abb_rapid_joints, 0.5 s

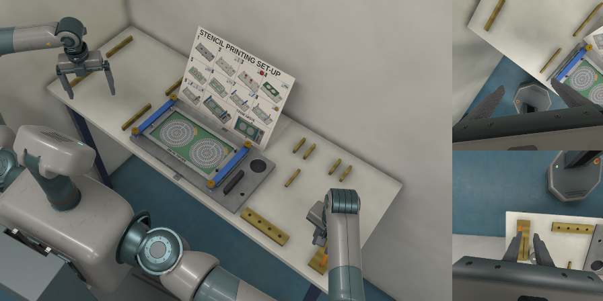R joints 106 98 -95 122 -86 99 39, 362 -564 136, 0 0 -100, 26 97 1, 31. L joints 107 61 -91 122 -75 98 -84, 482 323 209, 0 0 -100, 57 -82 0, 128. Torso joints 681. Base. Camera -203 -545 1339, 50 26 -83, 46 -89 0
T_ROB_R: MoveAbsJ [105.5,98.4,-95.1,121.7,-86.5,99.5,38.9], vmax, fine, tool0;
T_ROB_R: g_MoveTo 31.2;
T_ROB_L: MoveAbsJ [107.0,61.5,-90.5,121.9,-75.4,97.8,-83.5], vmax, fine, tool0;
T_ROB_L: g_MoveTo 127.9;
Set_torso [681.4];
Set_base [0.0,0.0,0.0];

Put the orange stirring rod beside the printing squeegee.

T_ROB_R: MoveAbsJ [106.9,100.4,-96.0,119.0,-87.4,100.3,34.3], vmax, fine, tool0;
T_ROB_L: MoveAbsJ [106.9,61.5,-90.6,122.0,-75.6,97.6,-83.5], vmax, fine, tool0;
Set_torso [683.0];
Set_base [0.0,-0.1,0.0];
